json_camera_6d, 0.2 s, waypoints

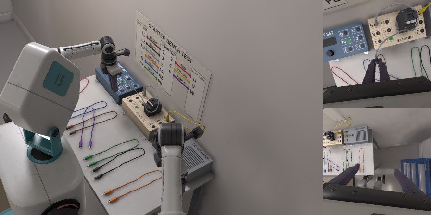R 26 206 1111, 1 53 85, 37 79 -49, 128. L -230 -94 1750, 2 68 73, 49 63 -61, 13. Base. Camera 1309, 10 -73 -68
{"right": {"position": [0.026, 0.206, 1.111], "rotation": [0.929, -0.318, 0.187, 0.369, 0.787, -0.495], "gripper": 0.128}, "left": {"position": [-0.230, -0.094, 1.750], "rotation": [0.874, -0.367, 0.318, 0.485, 0.631, -0.605], "gripper": 0.013}, "base": [0.000, 0.000, 0.000]}

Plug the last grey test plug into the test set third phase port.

{"right": {"position": [0.027, 0.206, 1.111], "rotation": [0.929, -0.318, 0.187, 0.369, 0.787, -0.495], "gripper": 0.128}, "left": {"position": [-0.223, -0.129, 1.759], "rotation": [0.846, -0.491, 0.206, 0.507, 0.625, -0.594], "gripper": 0.000}, "base": [0.000, 0.000, 0.000]}
